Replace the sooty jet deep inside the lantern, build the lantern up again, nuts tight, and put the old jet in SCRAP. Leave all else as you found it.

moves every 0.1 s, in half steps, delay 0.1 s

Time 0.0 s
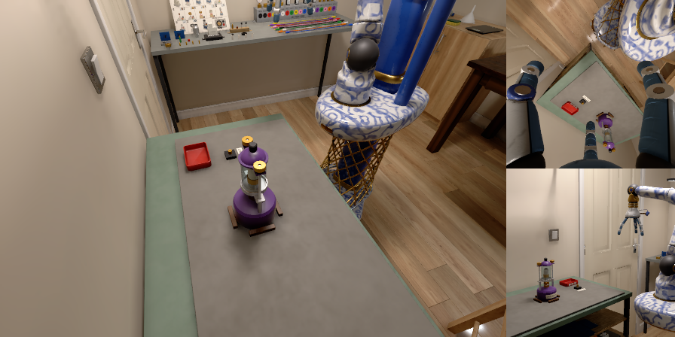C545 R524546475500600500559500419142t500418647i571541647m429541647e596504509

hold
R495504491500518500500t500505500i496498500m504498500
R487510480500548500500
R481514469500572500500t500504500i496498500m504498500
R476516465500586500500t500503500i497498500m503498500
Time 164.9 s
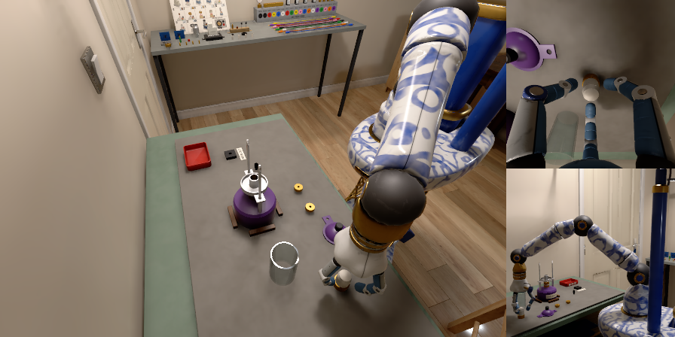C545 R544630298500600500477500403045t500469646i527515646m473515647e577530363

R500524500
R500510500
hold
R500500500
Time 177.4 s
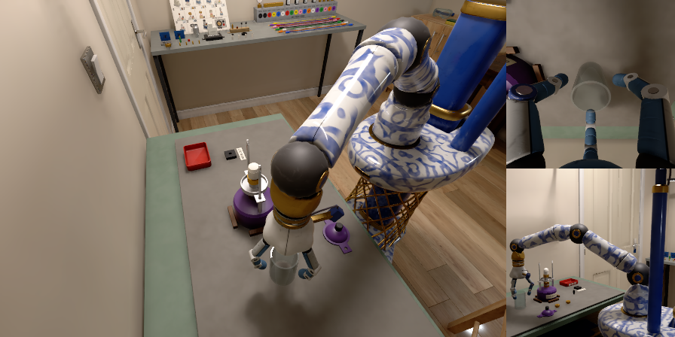C545 R513620304500600500478500403075t500454646i539523646m460523646e565539365

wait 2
Rt500503500i498499500m502498500
Rt500505500i496498500m504497500
hold
Rt500505500i496498500m504498500
Rt500504500i496498500m504498500
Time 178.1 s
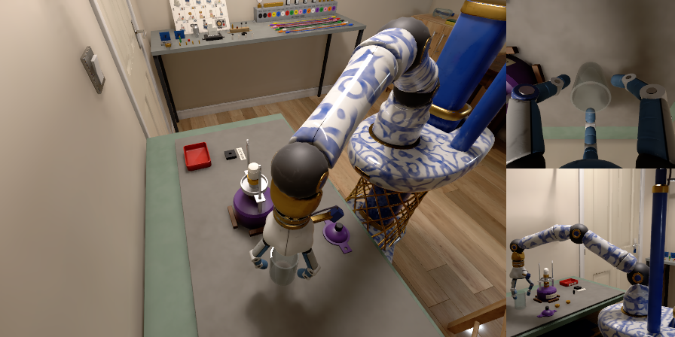C545 R513620304500600500478500403067t500459646i536521646m464521646e565539365

Rt500504500i496498500m504498500
Rt500504500i496498500m504498500
Rt500504500i496498500m504498500
Rt500504500i496498500m504498500
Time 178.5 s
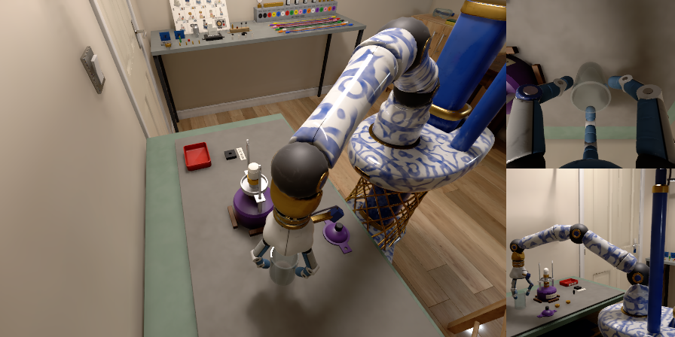C545 R513620304500600500478500403057t500464646i532519646m468518646e565539365

Rt500499500i500499500m504498500
Rt500502499i497498499m503498499
Rt500509498i489493497m510494497
Rt500515496i482490494m517490494
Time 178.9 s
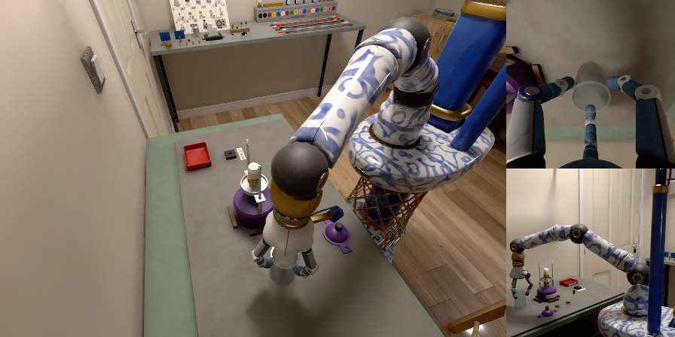C545 R513620304500600500478500403052t500466646i530517646m471517646e565539365

Rt500516495i480489493m519489493
Ri481489493
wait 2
R501480502
R503460505
R509436520
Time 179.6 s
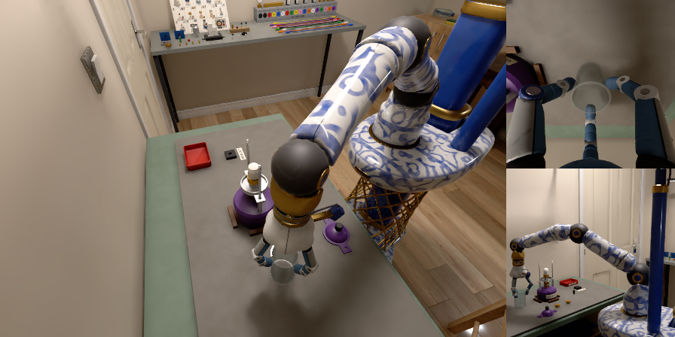C545 R513616305500600500478500403051t500466646i529517646m471517646e565537366

R512420534
R516412550
R519416563
R519420572
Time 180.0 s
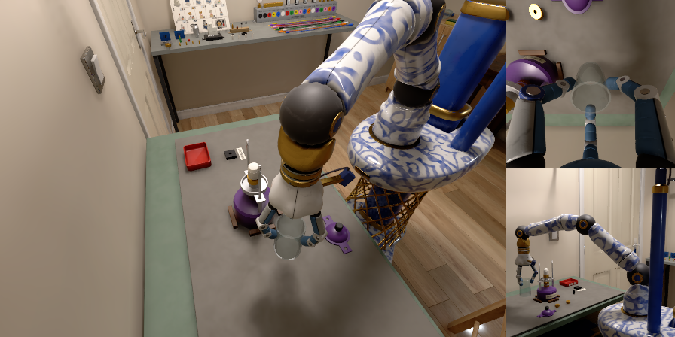C545 R516599314499600500478499403051t500466646i529517646m471517646e571524375

R516422578
R509426582
R501428584
R486434583
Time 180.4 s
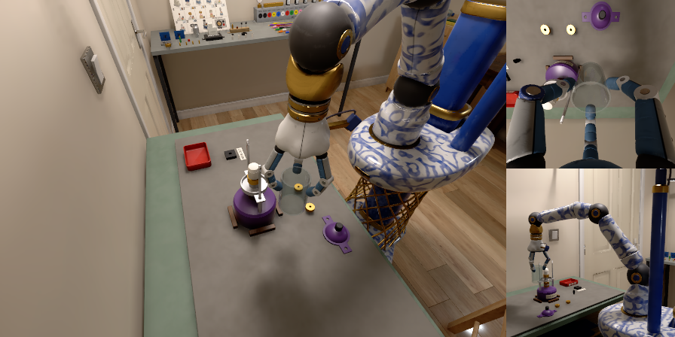C545 R518583331499600499478499403051t500466646i529517646m471517646e578513387

R473438579
R455450563
R444466547
R435484527
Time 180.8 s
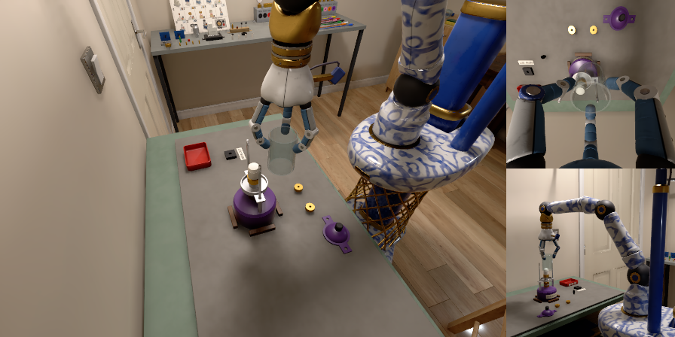C545 R509572345500600499478499403051t500466646i529517646m471517646e576513392

R433496512
R448508501
R469520497
R487534498
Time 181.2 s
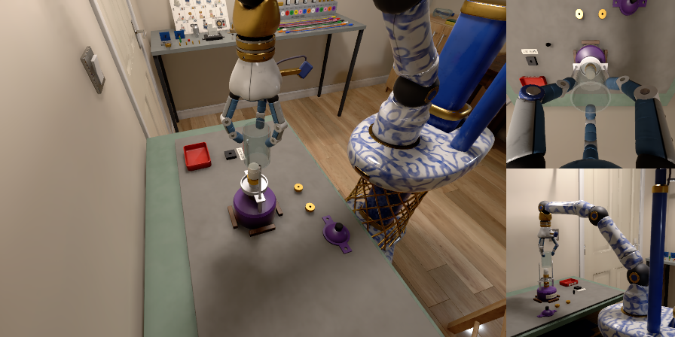C545 R499574346500600500478500403051t500466646i529517646m471517646e567520389

R496546500
R500554500
R500552500
R500540500
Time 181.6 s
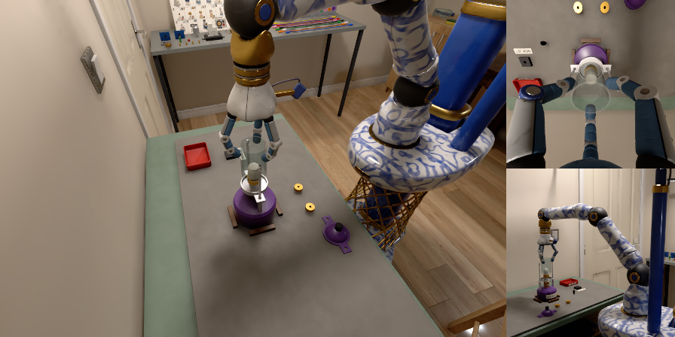C545 R498585346500600500478500403051t500466646i529517646m471517646e567520390

R500526500
R502512499
hold
hold
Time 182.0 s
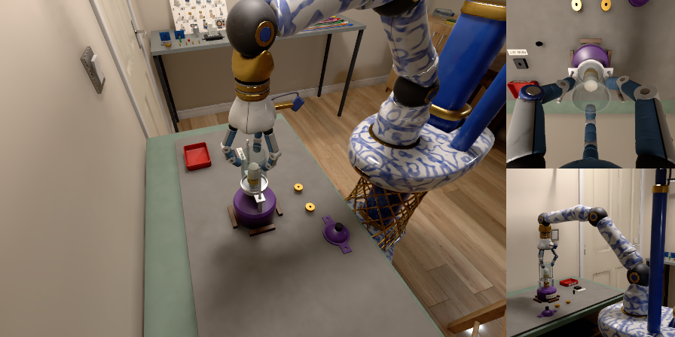C545 R498588345500600500478500403051t500466646i529517646m471517646e567520390

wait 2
R498500501
R498502501
R500504500
R500506500
R500506500
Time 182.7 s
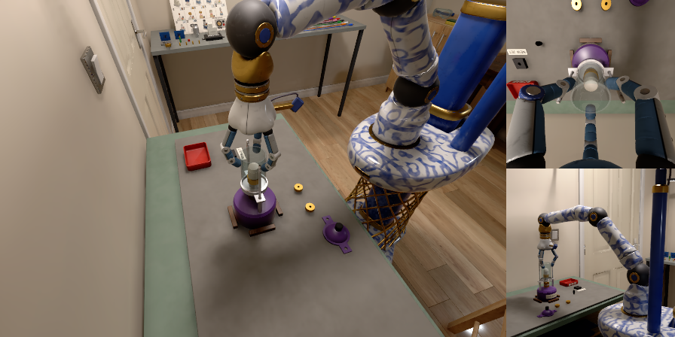C545 R498589345500600500478500403051t500466646i529517646m471517646e567520390

R501506502
R501504502
R500504500
R500506500
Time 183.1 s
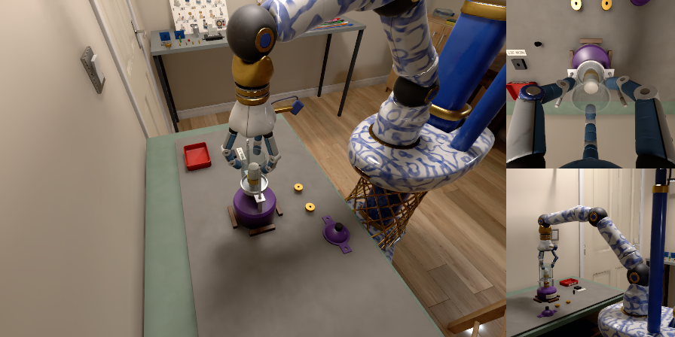C545 R498590346500600500478500403051t500466646i529517646m471517646e567520390

R500506500
hold
R500502500
hold
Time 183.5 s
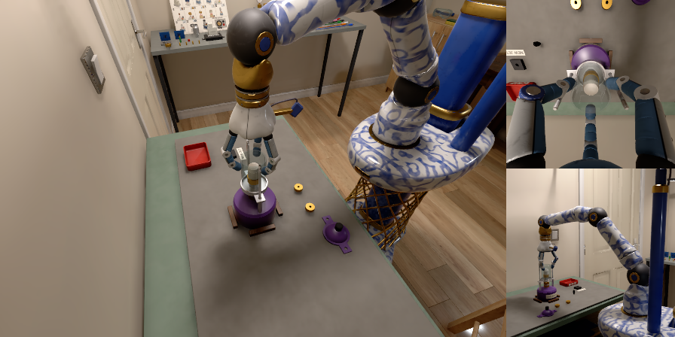C545 R498592346500600500478500403053t500465646i530518646m470517646e567520390

hold
Rt500507498i490494497m510495497
Rt500499500i499500500m501500500
Ri501500500m499500500
Rt500499500i501501500m499501500
Rt500498500i502501500m498501500
Rt500498500i502501500m498501500
Rt500496500i504502500m496502500
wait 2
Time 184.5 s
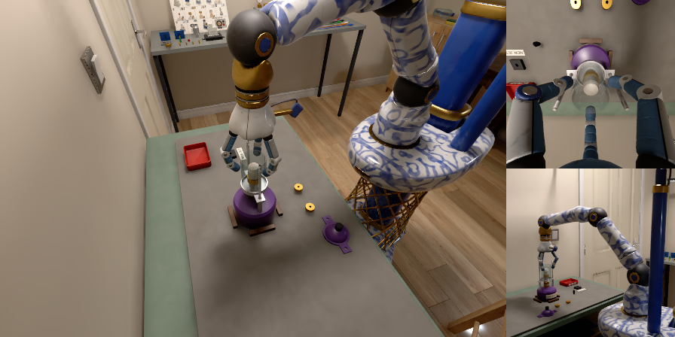C545 R498592346500600500478500403063t500461646i534520646m466520646e566520390

hold
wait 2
R500484500
R500468500
R502460499t500499500
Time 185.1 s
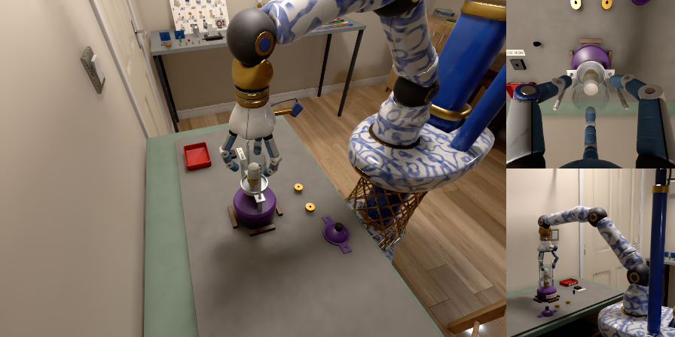C545 R498590346500600500478500403065t500460646i535520646m465520646e567520390

R504458500
R515464503
R531476503
R556486499
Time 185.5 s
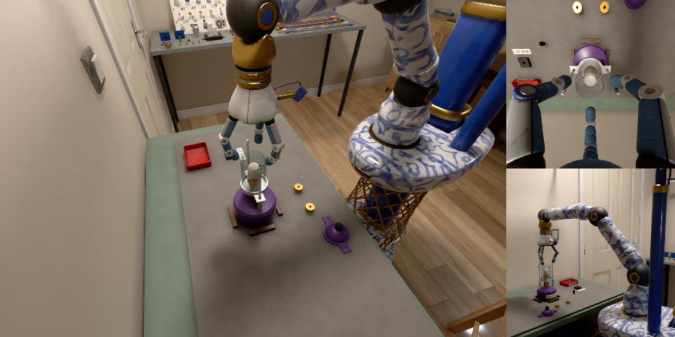C545 R500582346500600500478500403065t500459646i535520646m465520646e570517391

R576496493
R590506485
R594516476
R593526470
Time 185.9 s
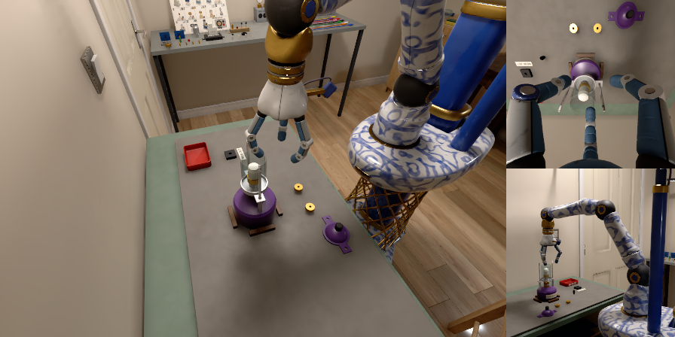C545 R517582344499600500478500403065t500459646i535520646m465520646e583509394

R589536467
R583544464
R577552462
R569564464
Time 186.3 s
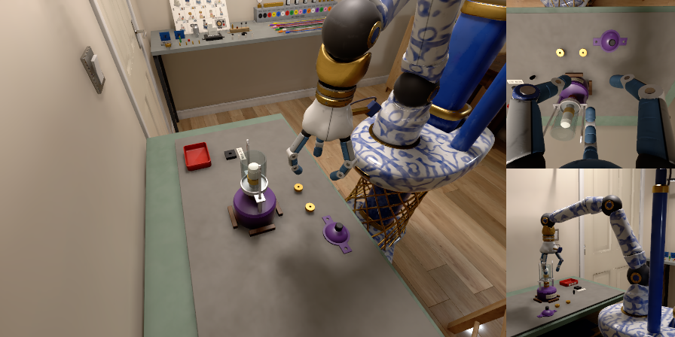C545 R535590337499600500477500403065t500459646i535520646m465520646e590506394

R560574467499498498500
R546582472
R535584476
R522578486
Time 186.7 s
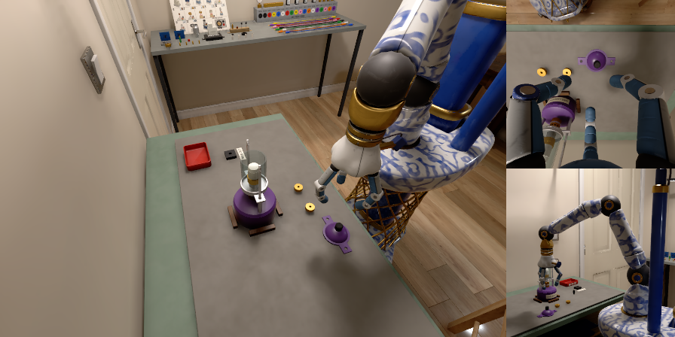C545 R547607330500600500478500402065t500459646i535520646m465520646e589508389

R511566492
R504546498
R502528499
R500514500
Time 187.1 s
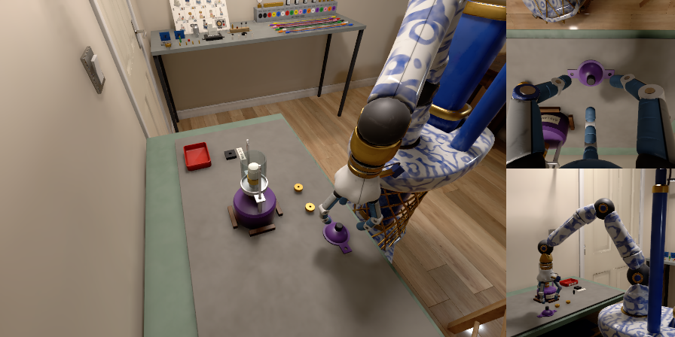C545 R550619329500600500478500402065t500459646i535520646m465520646e586510385

hold
hold
hold
R500512500t500505500i495497500m505498500
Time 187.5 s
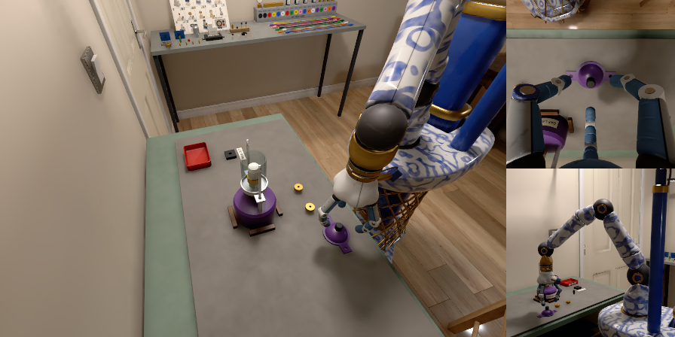C545 R550621329500600500478500402065t500459646i535520646m465520646e586511385

R499524498500502500500t500510500i491495500m509495500
R499532498t500511500i490494500m510494500
R500534500t500511500i490494500m510494500
R501528502t500502500i497498499m503498499
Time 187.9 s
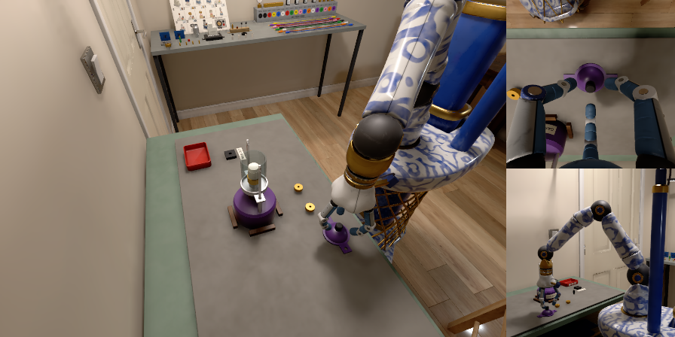C545 R550627329500600500477500403042t500471646i525515646m475515646e584513382

R500518500t500507498i491495497m509495497
R500510500t500503500i498499500m502499500
Rt500504499i495497499m505497499
Rt500498502i502501502m498501502
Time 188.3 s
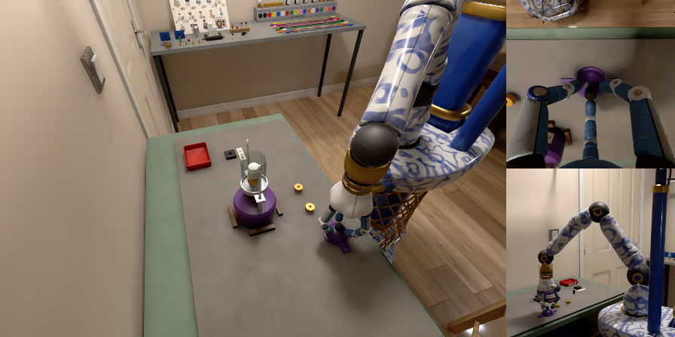C545 R550630329500600500477500403030t500476645i520511645m480511645e583514381

Rt500501500i497498500m503498500
Rt500500501i501500501m499500501
R498498501t500504500i497498500m503498500
Ri497499501m503499501
Rt500504500i496498500m503498500
Rt500504500i496498500m504498500
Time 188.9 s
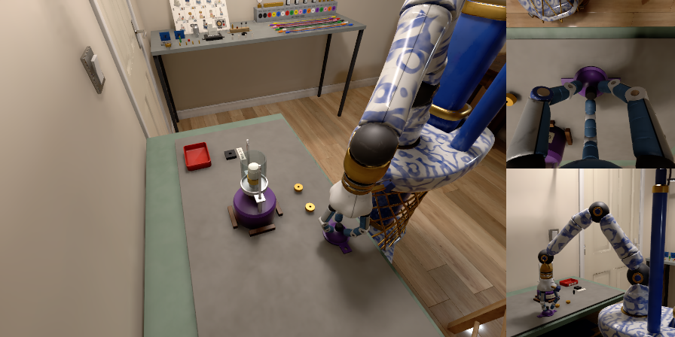C545 R549629329500600500477500403025t500478646i518510647m482510647e583514382

Rt500504500i496497500m504498500
Rt500504500i496498500m504498500
Rt500504500i496498500m504498500
Rt500504500i501500500m504497500
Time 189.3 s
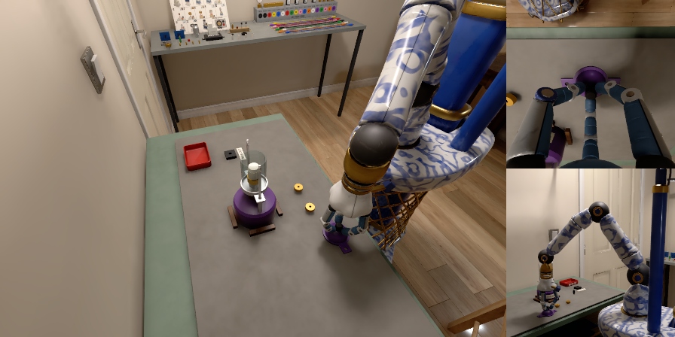C545 R549629329500600500477500403016t500483646i514508647m486508647e583514381

Rt500501500i498499499m502499499
Rt500506497i490494495m509495495
Rt500511494i483490490m515491490
Rt500511494
Rm515492491
hold
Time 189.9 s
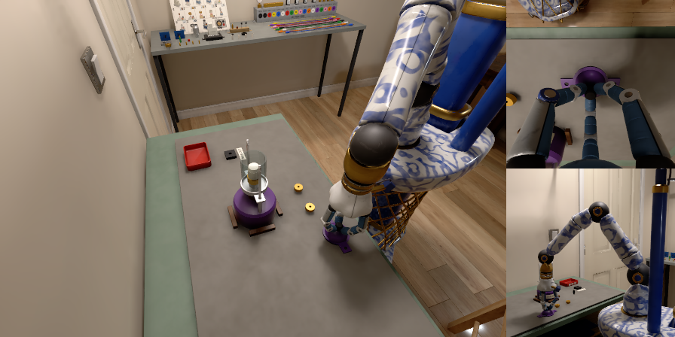C545 R549630329500600500477500403012t500485646i512507646m488507646e583514381

hold
R498480501
R498458501
R494432501
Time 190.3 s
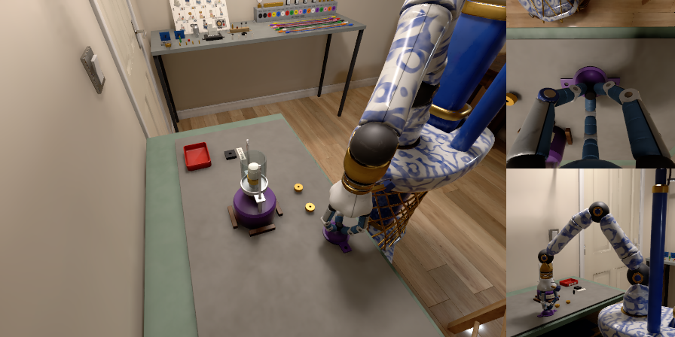C545 R549627329500600500477500403012t500485646i512507646m488507646e584512383

R489414504t500511495i484491491m515492491
R477402508t500513493i482490489m517490489
R468400513t500515492i480489487m519489487
R459402516i479489487m520489487
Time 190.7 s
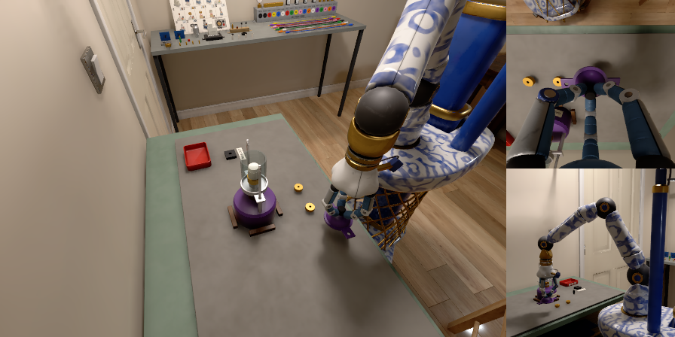C545 R546608330500600500477500403012t500485646i512507646m488507646e589508390

R451408518t500515492
R441412521
R435418522
R429426525
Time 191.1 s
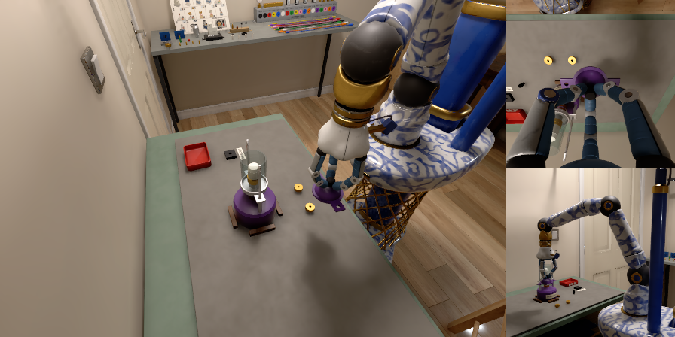C545 R534589334500600500477500403012t500485646i512507646m488507646e587507393

R423432526
R416438530
R413446529
R413454529
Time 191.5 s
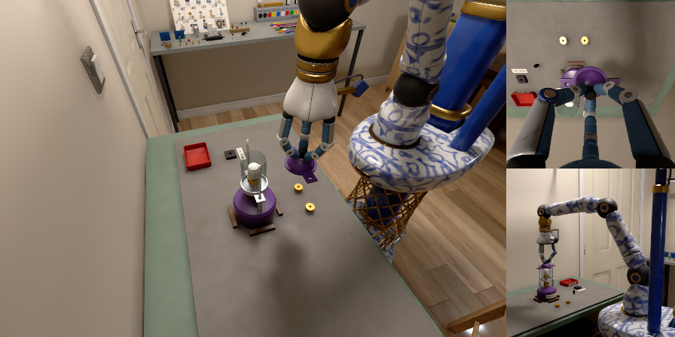C545 R518574339500600500478500403012t500485646i512507646m488507646e579511392

R418464529
R429478525
R446490518
R467502511
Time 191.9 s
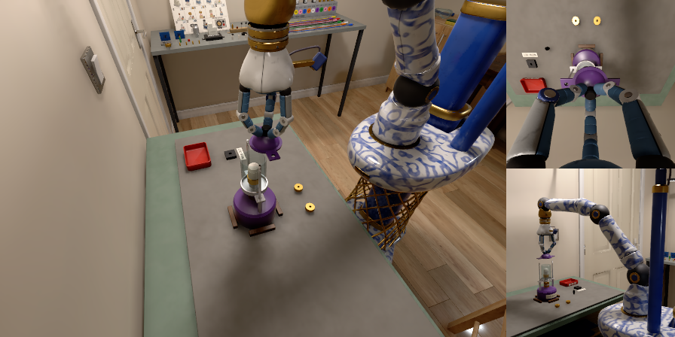C545 R501568345501600500478500403012t500485646i512507646m488507646e567520389

R484510504
R494506501
R498502501
hold
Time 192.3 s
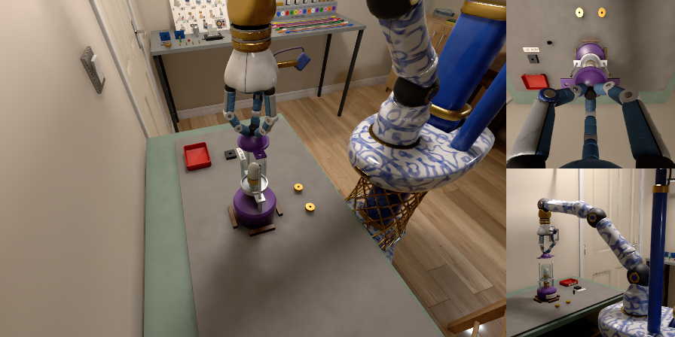C545 R498569346500600500478500403012t500485646i512507646m488507646e566521389

hold
hold
R500502500
R500508500500498500500
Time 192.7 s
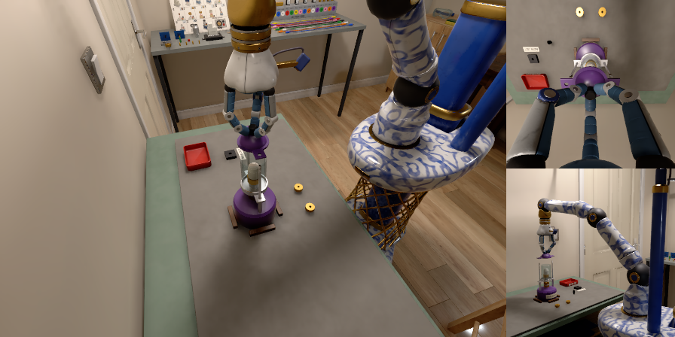C545 R498569346500600500478500403012t500485646i512507646m488507646e566521389

R502510499
R502510499
R499510498i480488487
R499510498
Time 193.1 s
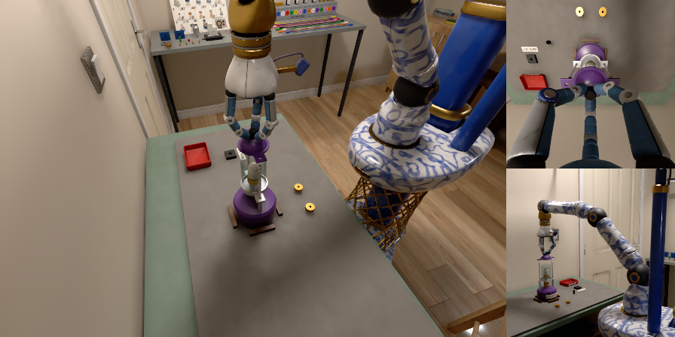C545 R498572345500600500478500402012t500485646i512507646m488507646e566521389

R500512500
R501510502
R500508500
R500508500
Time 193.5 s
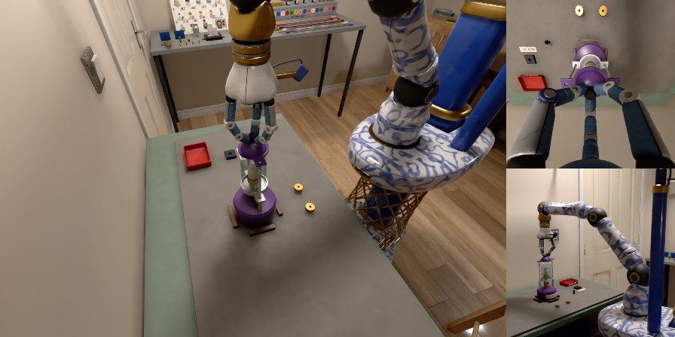C545 R498574345500600500478500402012t500485646i512507646m488507646e566520389

R500508500
R500506500
R500506500
R500506500
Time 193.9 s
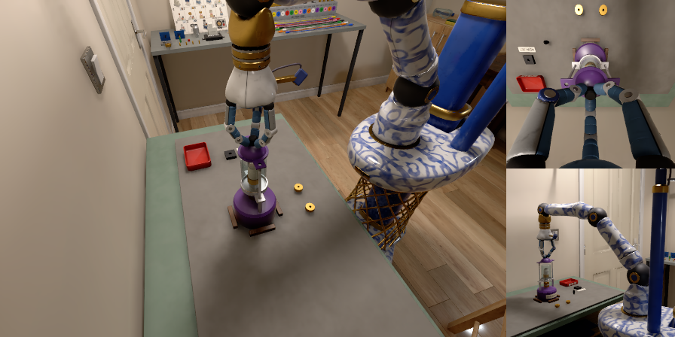C545 R498576345500600500478500402012t500485646i512507646m488507646e566520389

R500506500
R500506500
R500506500
R501506502
